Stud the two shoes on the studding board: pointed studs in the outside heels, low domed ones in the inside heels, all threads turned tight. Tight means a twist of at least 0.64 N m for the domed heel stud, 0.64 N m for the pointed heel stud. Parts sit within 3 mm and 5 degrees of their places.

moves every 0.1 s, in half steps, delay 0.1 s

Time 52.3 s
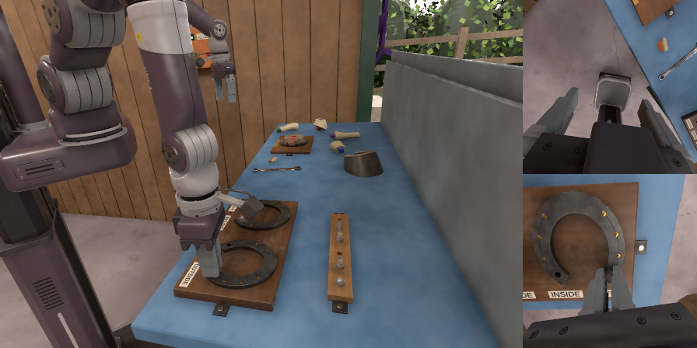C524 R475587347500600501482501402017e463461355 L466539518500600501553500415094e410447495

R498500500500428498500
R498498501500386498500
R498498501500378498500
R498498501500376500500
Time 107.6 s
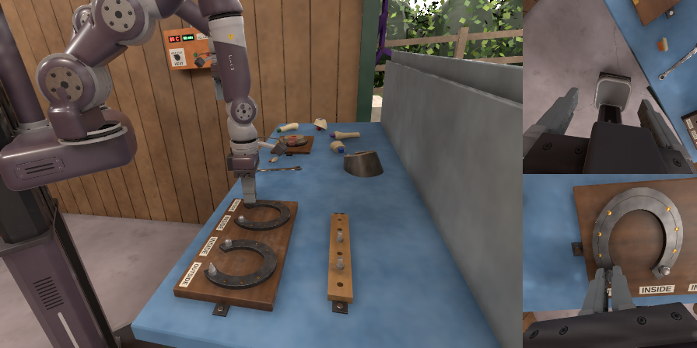C524 R490586409501600500484500401012e475461406 L465539518500600501553500415094e410447495

R498502500500618500500
R500502500500622500500
R500502500500624500500
R500502500498624500500
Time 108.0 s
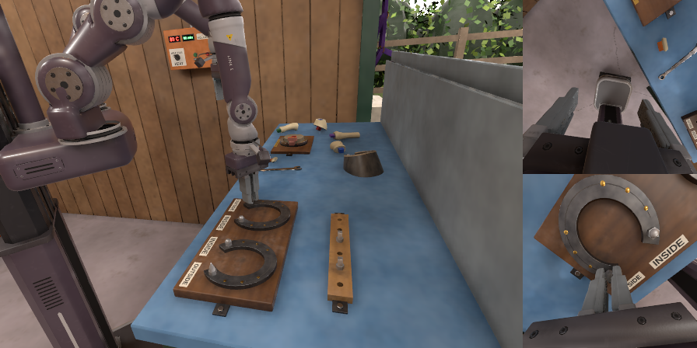C524 R490586409500600500411500455012e475461406 L465539518500600501553500415094e410447495

R500502500498624500500
R500502500500624500500
R500502498500624500500
R500502498498624500500
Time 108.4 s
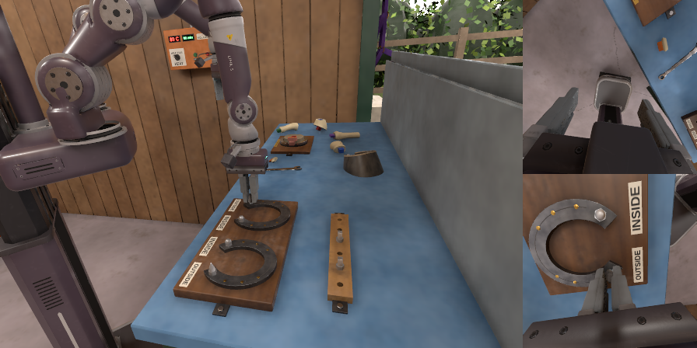C524 R490587409500600500405500530012e475461406 L465539518500600501553500415094e410447495

R500502498498624500500
R500502498500624498500
R500502498500624498500
R500502498498624500500
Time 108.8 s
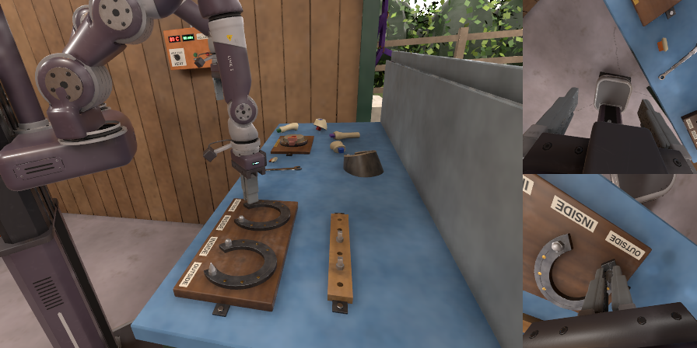C524 R490587409500600500463500593012e475461406 L465539518500600500553500415094e410447495

R500502498498624500500
R500502498500624500500
R500502498500624498500
R499502498499624498500
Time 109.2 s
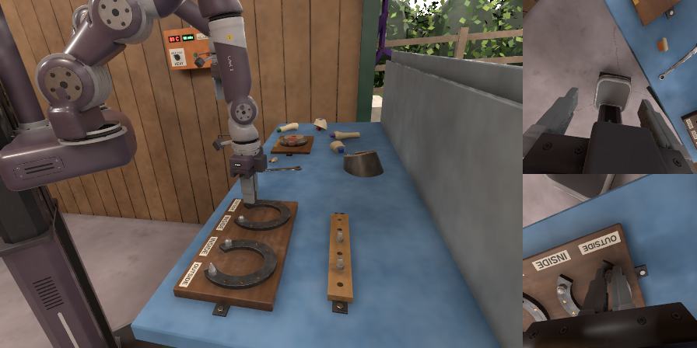C524 R490587408500600500549500587012e475461406 L465539518500600500553500415094e410447495

R499502498498624500500
R499502498500624500500
R499502498500624500500
R499502498498624500500
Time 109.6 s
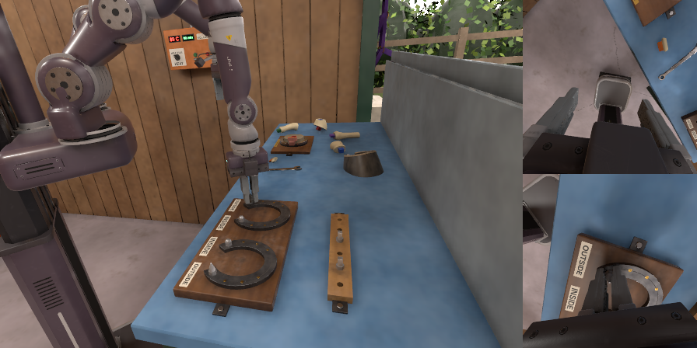C524 R490587408500600500600500505012e475461406 L465539518500600500553500415094e410447495

R499502498498624500500
R499502498498624500500
R499502498498618500500
R499502498498604500500
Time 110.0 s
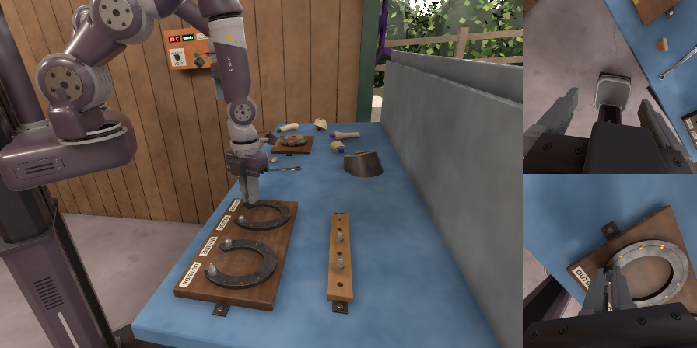C524 R490587408500600500575500434012e475461406 L465539519500600500553500415094e410447495

R499502498500564500500
R499502498500526500500
hold
hold
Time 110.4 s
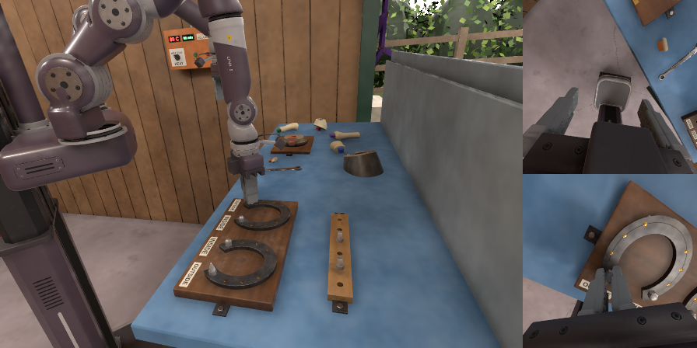C524 R490587408500600500545500411012e475461406 L465539519500600500553500415094e410447495

R498498500
hold
hold
hold
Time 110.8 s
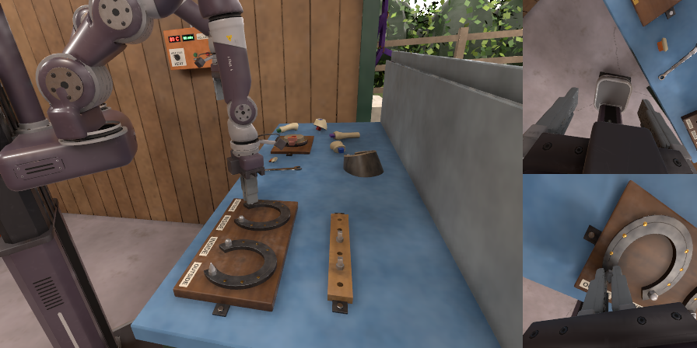C524 R490587408500600500545500410012e475461406 L466539518500600501553500415094e410447495

R499500498500450500514
R499500498500400500500
R499500498500378500500
R500500500500378500500
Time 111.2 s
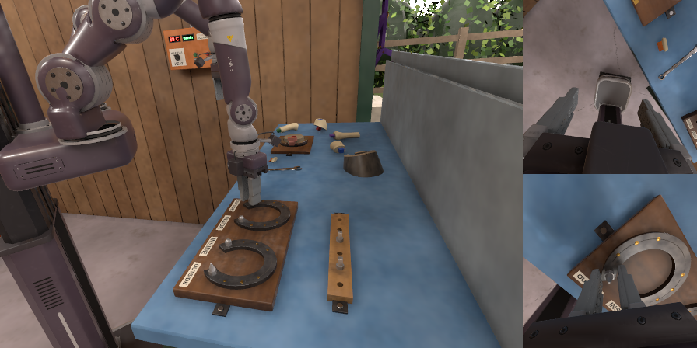C524 R490587408500600500579500439026e475461406 L465539518500600501553500415094e410447495

R498498500502378500500
R498498500502378500500
R498498500500376500500
R500498502500376500500
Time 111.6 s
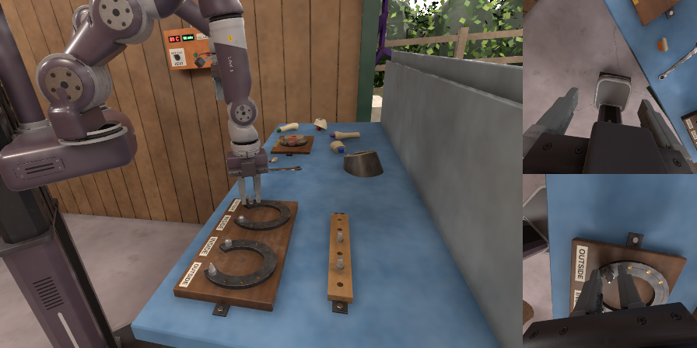C524 R490587408500600500597500523026e475461406 L465539518500600501553500415094e410447495

R498498501502378500500
R498498501502378500500
R498498500500376500500
R498498500500376500500
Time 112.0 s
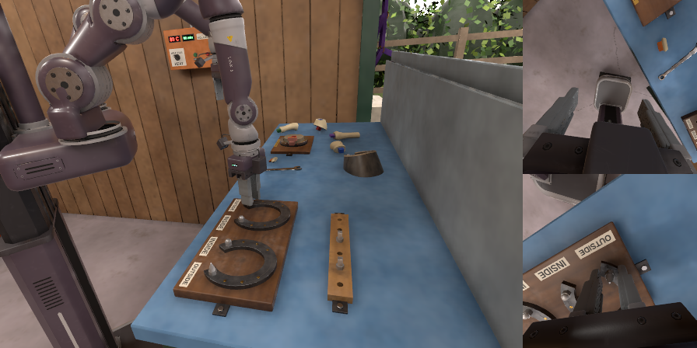C524 R490587408500600500533500594026e475461406 L466539518500600501553500415094e410447495

R498498501500378500500
R498498501500378500500
R498498500502376500500
R496498499502376500500
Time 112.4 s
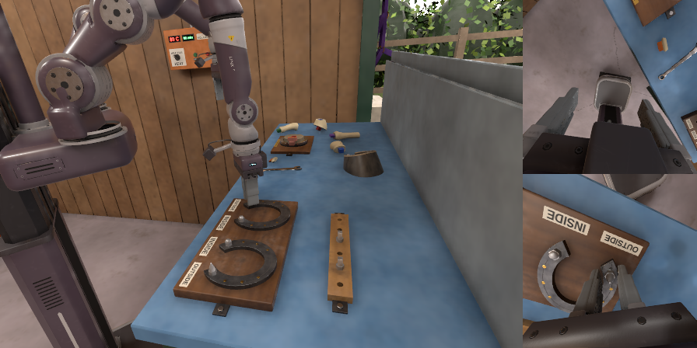C524 R490587409501600500457500590026e475461406 L465539518500600501553500415094e410447495

R496498499500378500500
R498498501500378500500
R498498501500376500500
R496498499500376500500
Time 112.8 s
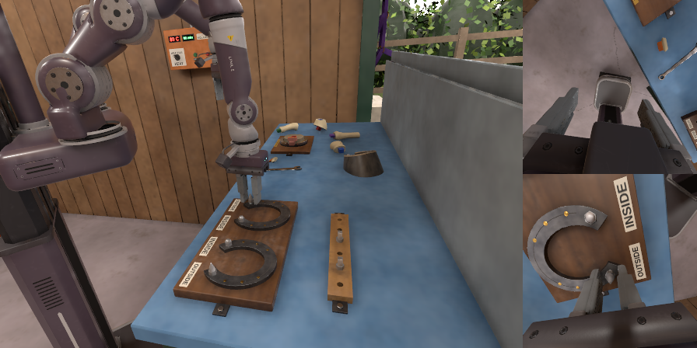C524 R490587409500600500401500513026e475461406 L465539518500600501553500415094e410447495

R496498499500378500500
R498498500502380500500
R498498500502388500500
R498498500500414500474
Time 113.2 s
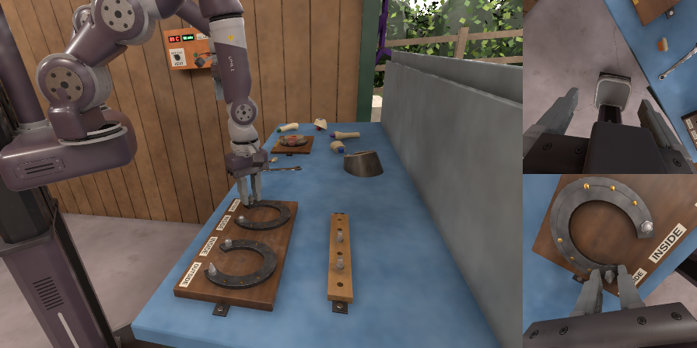C524 R490587409500600500420500440026e475461406 L465539518500600501553500415094e410447495

R498498500500492500500
R498498500500572498500
R498498500500616498500
R498498500498624500500
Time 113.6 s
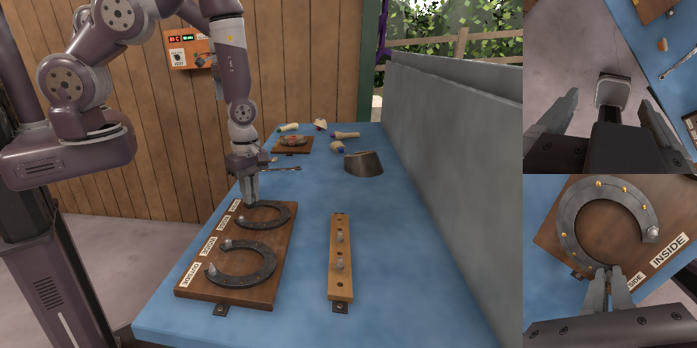C524 R490587409501600500415501448012e475461406 L465539518500600500553500415094e410447495

R498498500498624500500
R498498500500624500500
R498498500500624500500
R498498500500622500500
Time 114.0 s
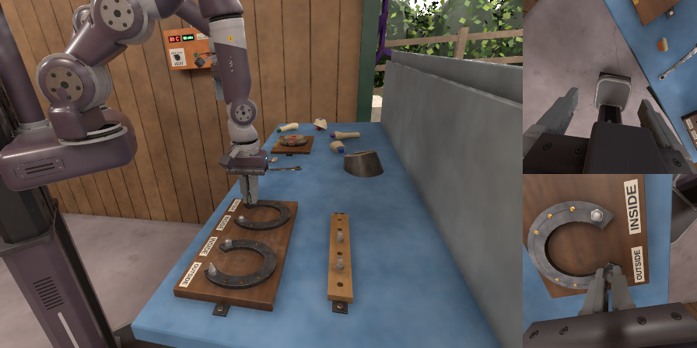C524 R490587409500600500406500535012e475461406 L465539518500600501553500415094e410447495

R498498500500622500500
R498498500498622500500
R498498500498624500500
R498498500500624500500
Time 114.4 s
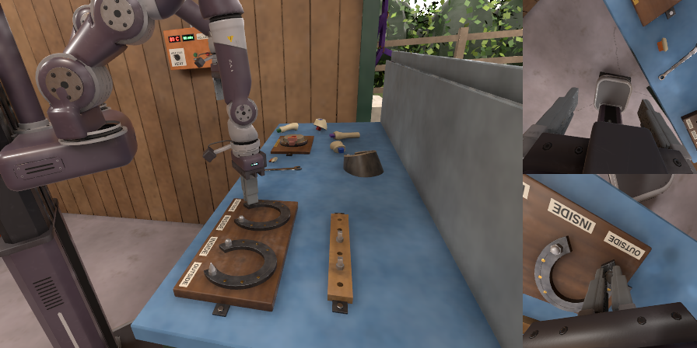C524 R490587409500600500467500594012e475461406 L465539518500600501553500415094e410447495

R498498500500624500500
R498498500498622500500
R498498500498622500500
R498498500500622500500
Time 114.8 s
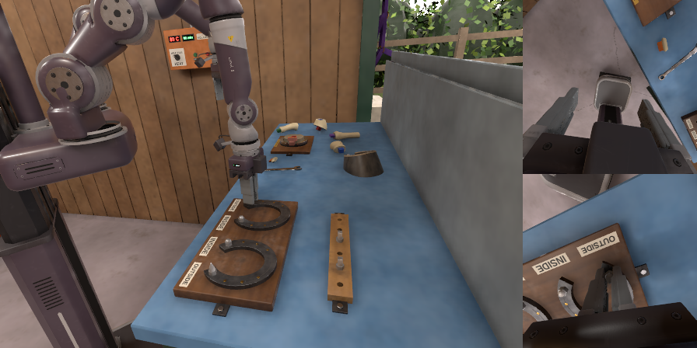C524 R490587409500600500553500585012e475461406 L465539518500600501553500415094e410447495

R498498500500624498500
R498498500498622500500
R498498500498622500500
R498498500498624500500
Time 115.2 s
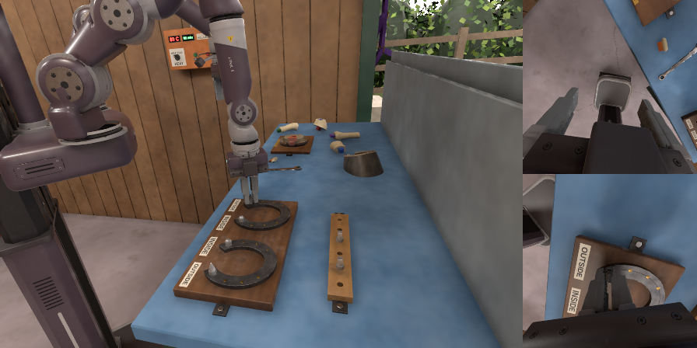C524 R490587409500600500599500512012e475461406 L465539518500600500553500415094e410447495

R498498500500624500500
R498498500499620498500
R498498500498610500500
R498498500500586500514
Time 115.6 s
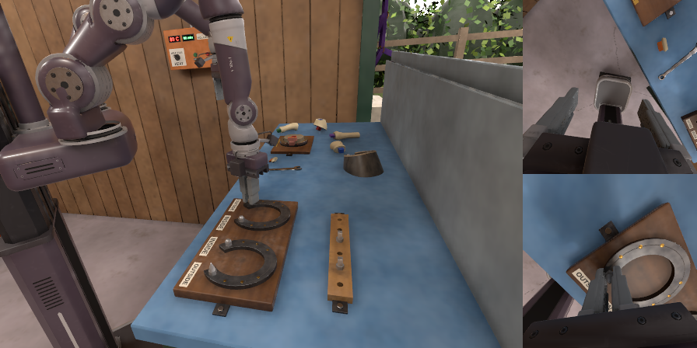C524 R490587409500600500573500432012e475462406 L465539518500600501553500415094e410447495

R498498500500508500500
R498498500500428500500
R498498500500386500500
R496498499500378500500
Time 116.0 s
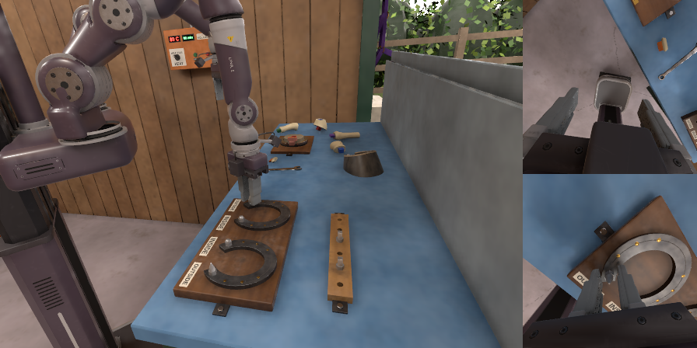C524 R490587408500600500585500448026e475462406 L465539518500600501553500415094e410447495

R496498501500376500500
R498498501502376500500
R498498500502378500500
R498498500502378500500
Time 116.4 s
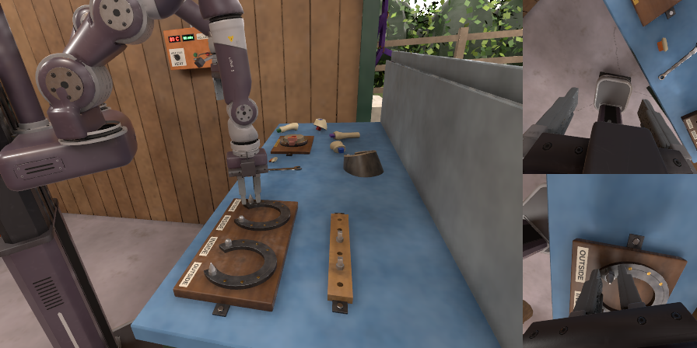C524 R490587409500600500597500523026e475461406 L465539518500600501553500415094e410447495

R498498500500376500500
R498498500500376500500
R498498500500378500500
R498498500502378500500
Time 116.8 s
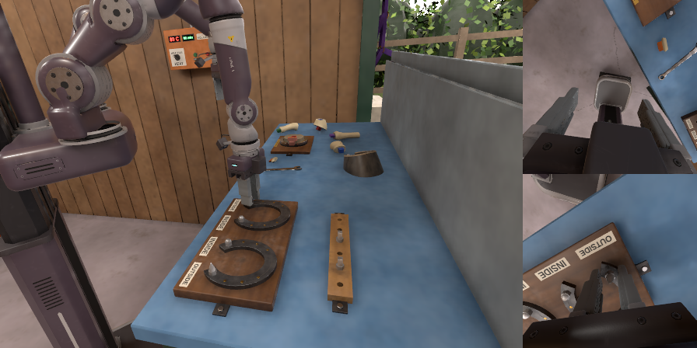C524 R490587408500600500543500590026e475461406 L465539518500600501553500415094e410447495

R498498500502378500500
R498498500500376500500
R498498501500376500500
R498498501500376500500
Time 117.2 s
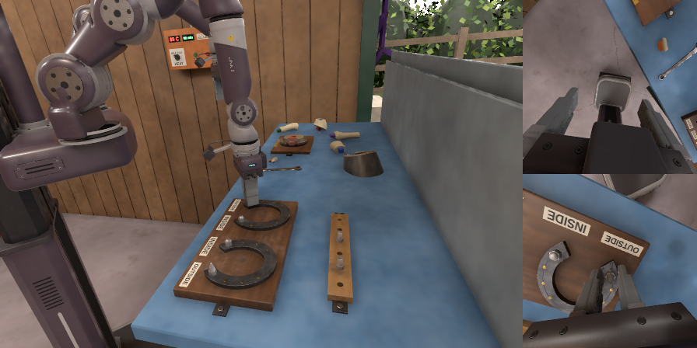C524 R490587408501600500457500590026e475461406 L466539518500600501553500415094e410447495

R498498500500378500500
R498498500502378500500
R498498500502378500500
R498498500500376500500
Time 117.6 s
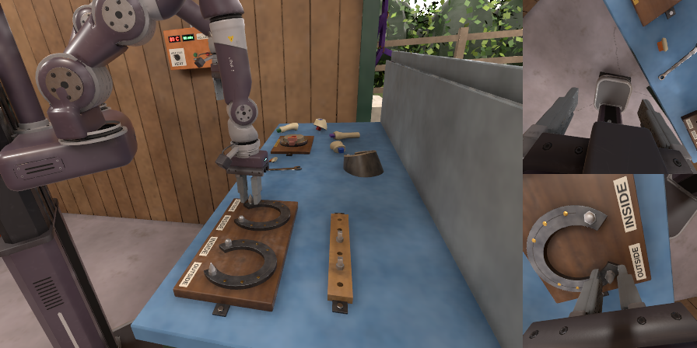C524 R490587408500600500401500513026e476461406 L465539518500600501553500415094e410447495

R498498500500376500500
R498498501500380500500
R498498500502390500500
R498498500502414500474
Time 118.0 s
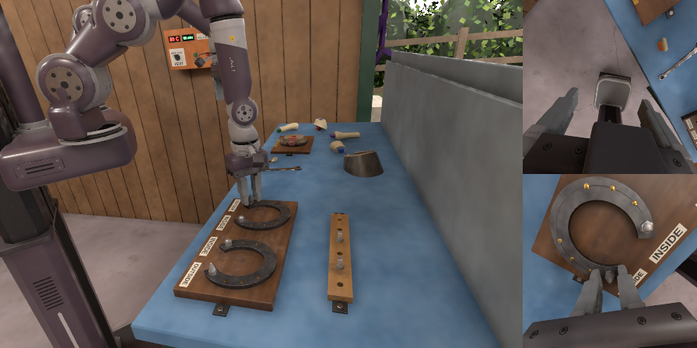C524 R490587409500600500425500433026e476461406 L465539518500600501553500415094e410447495

R498498500500492500500
R496498499498572500500
R498498500500614498500
R498498501500622498500
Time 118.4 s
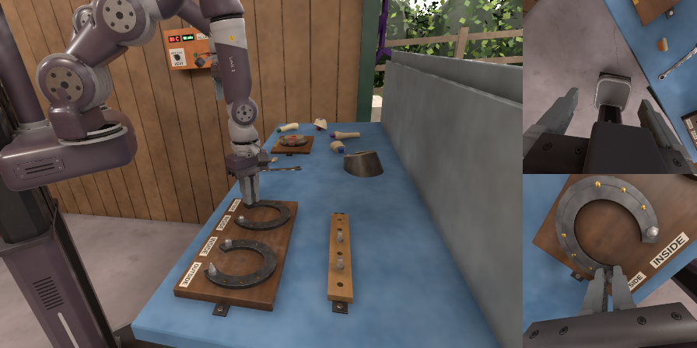C524 R490587408500600500409500459013e476461406 L466539518500600501553500415094e410447495

R498498501500624500500
R498498500498622500500
R498498500498622500500
R498498500500614500500
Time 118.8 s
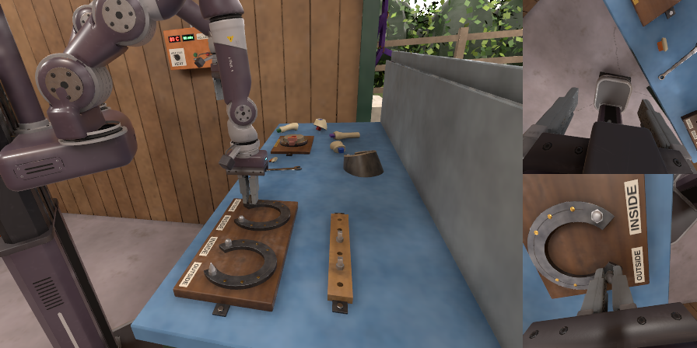C524 R490587408501600500410501544013e476461406 L465539519500600500553500415094e410447495

R498498500500574500500
R498498500500530500500
hold
hold
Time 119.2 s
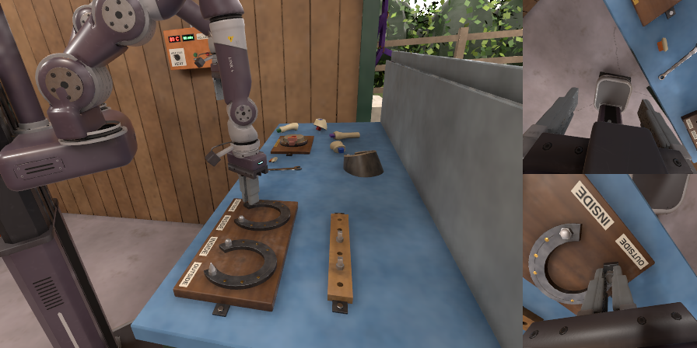C524 R490587408500600500430500571013e476461406 L465539518500600501553500415094e410447495

R498498500500548500500
R498498500500598500500
R498498500498620500500
R498498500498622500500
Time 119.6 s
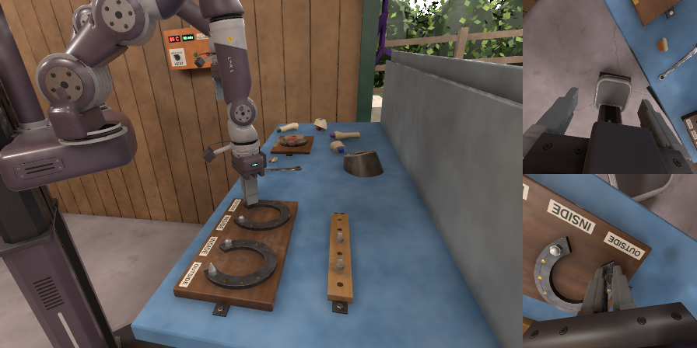C524 R490587409500600500478500598013e476461406 L465539518500600501553500415094e410447495

R498498500500624500500
R498498500500624500500
R498498500498622500500
R498498500498622500500
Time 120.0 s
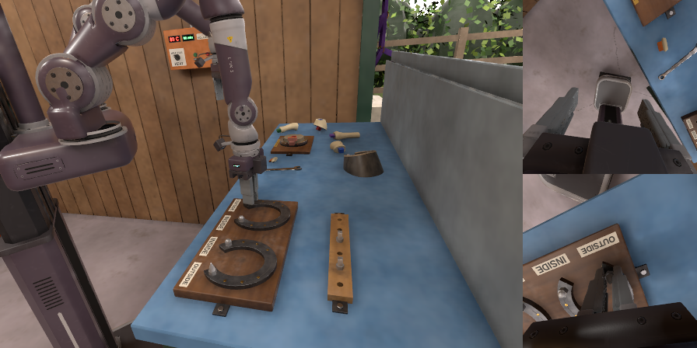C524 R490587409500600500553500585013e476462406 L465539518500600501553500415094e410447495

R498498500499624498500
R498498500500624498500
R498498500500622500500
R498498500498622500500
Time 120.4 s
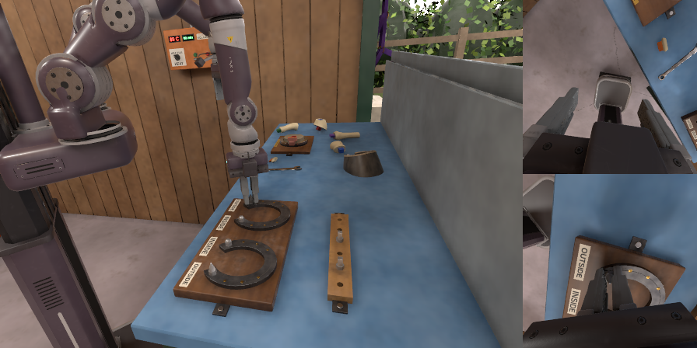C524 R490587409500600500599499512013e476462406 L466539518500600501553500415094e410447495

R498498500498622500500
R498498500498622500500
R498498500500612500500
R498498500500586498512
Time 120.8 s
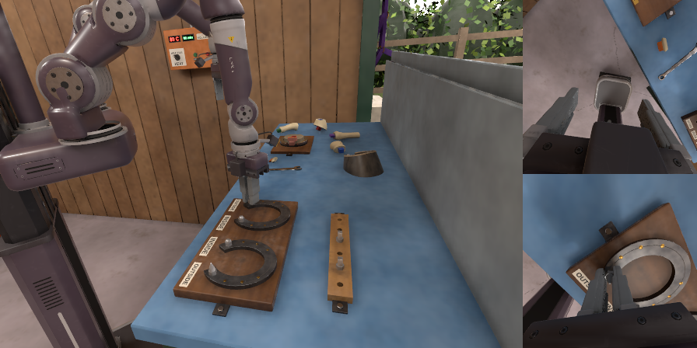C524 R490587409500600500573500431013e476462406 L466539518500600501553500415094e410447495

R496498499500508498500
R496498499500428500500
R498498500500386500500
R498498500500376500500
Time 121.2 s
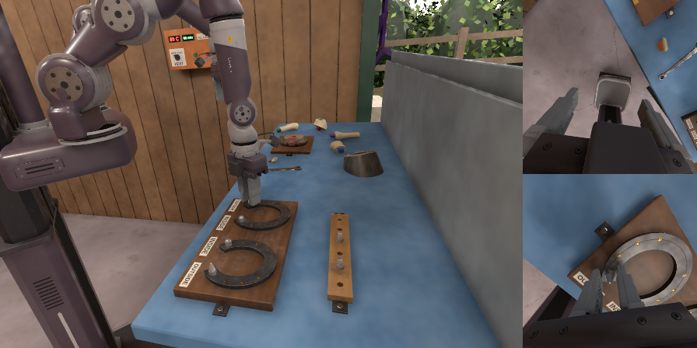C524 R490587408500600500585500448025e476462406 L465539518500600501553500415094e410447495

R498498500500376500500
R498498500500376500500
R498498500500378500500
R498498500502378500500
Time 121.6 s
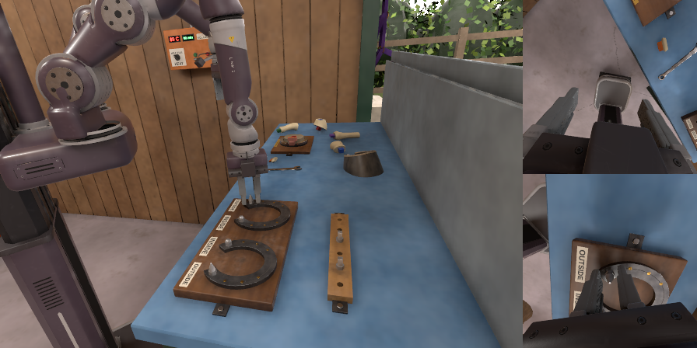C524 R490587408501600500597500524025e476462406 L465539518500600501553500415094e410447495

R498498500502378500500
R498498500500376500500
R498500501500376500500
R498498501500378500500
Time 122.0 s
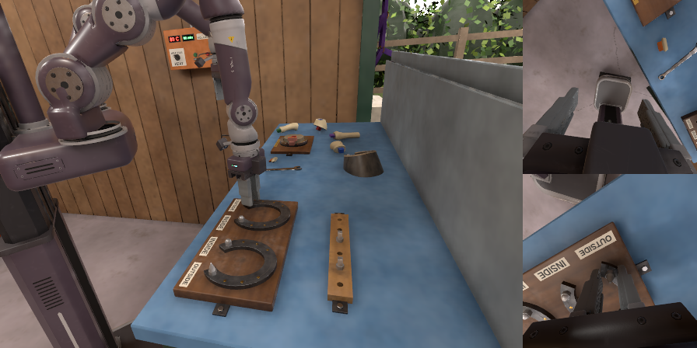C524 R490588408501600500533500595025e476462406 L465539518500600501553500415094e410447495

R498498500502378500500
R498498500502378500500
R496498499500376500500
R496498499500376500500
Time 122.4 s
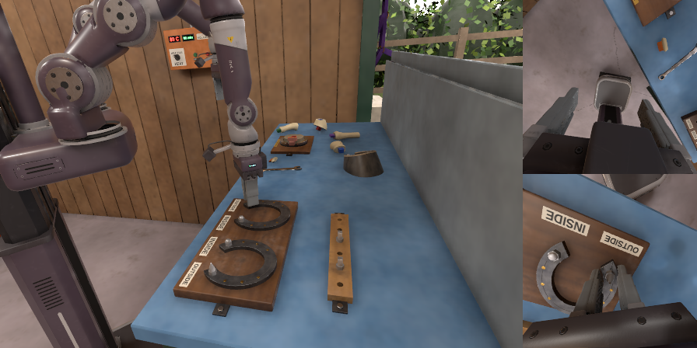C524 R490588408501600500458500591025e476462406 L465539518500600501553500415094e410447495

R498498500500376500500
R498498500500378500500
R498498501500378500500
R498498501502378500500
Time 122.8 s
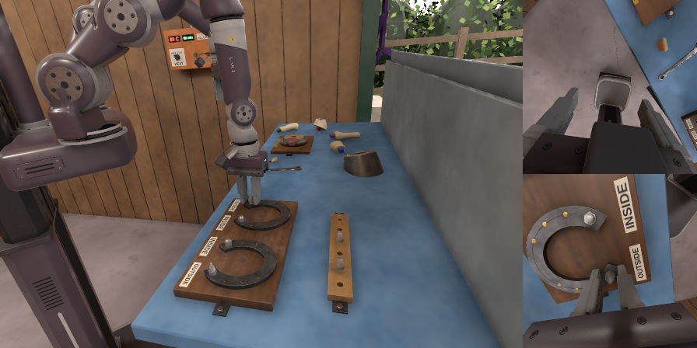C524 R490588408501600500403501524025e476462406 L465539518500600501553500415094e410447495

R498498500502376500500
R498498500502378500500
R498498500500390500500
R498498500500414500475
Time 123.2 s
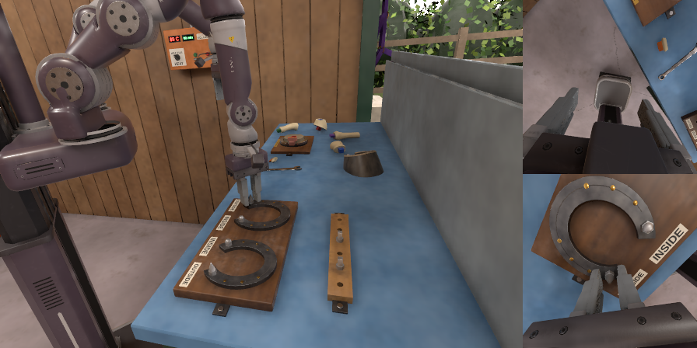C524 R490588408500600500425500433025e476462406 L466539518500600501553500415094e410447495

R498498500500492500500
R498498500500572500500
R498498500500614500500
R498498500500624500500
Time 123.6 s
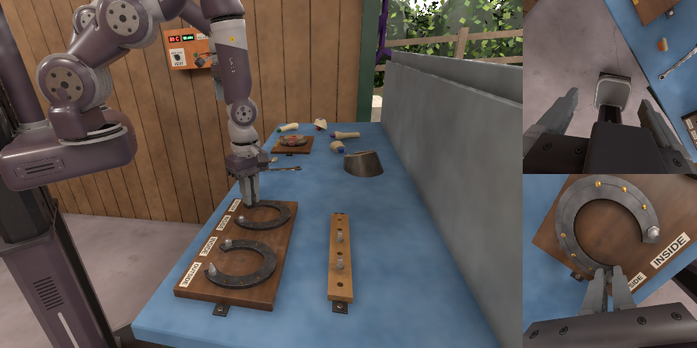C524 R490588408500600500409500458014e476462406 L466539518500600501553500415094e410447495

R498498500500624500500
R498498500498622500500
R498498500498622500500
R498498500498624500500
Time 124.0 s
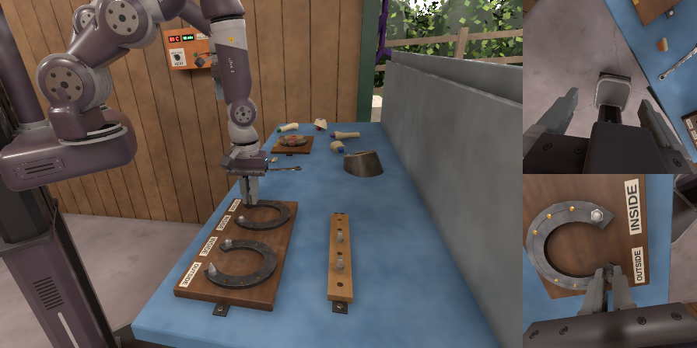C524 R490588408500600500406500534014e476462406 L465539518500600501553500415094e410447495

R498498500500624500500
R498498500500622500500
R498498500498622500500
R498498500498622500500
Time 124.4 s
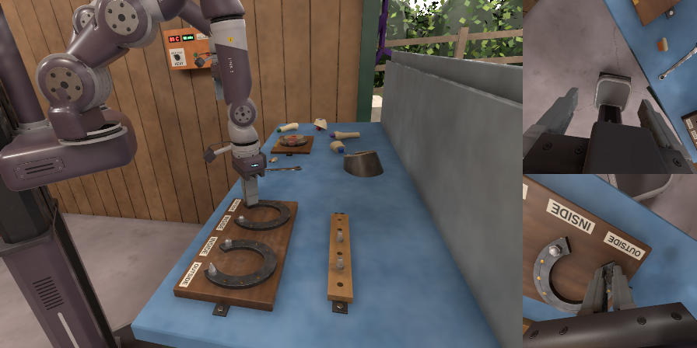C524 R490588409500600500468500595014e476462406 L465539518500600501553500415094e410447495

R498498500498622500500
R498498500498624500500
R498498500498624500500
R498498500499624498500
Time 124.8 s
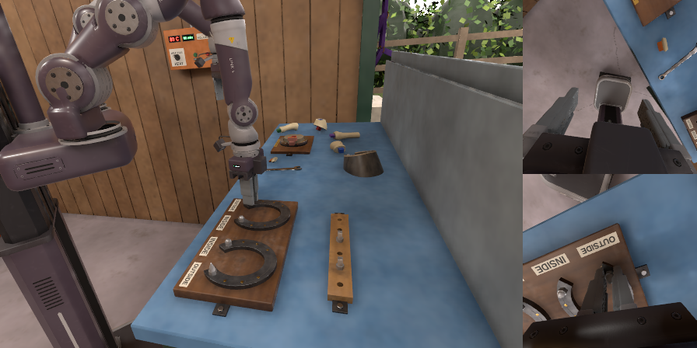C524 R490588409500600500553500584014e476462406 L465539518500600501553500415094e410447495

R498498500500622498500
R498498500500622500500
R498498500498624500500
R498498500498622500500
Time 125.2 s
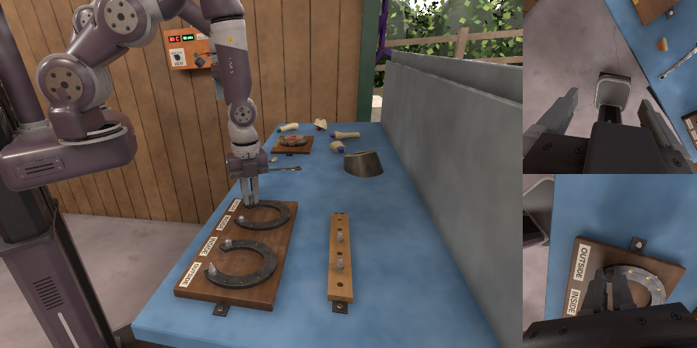C524 R490588409500600500599500512014e476462406 L466539518500600501553500415094e410447495

R498498500498622500500
R498498500500622500500
R498498500498612500500
R498498500498594500500
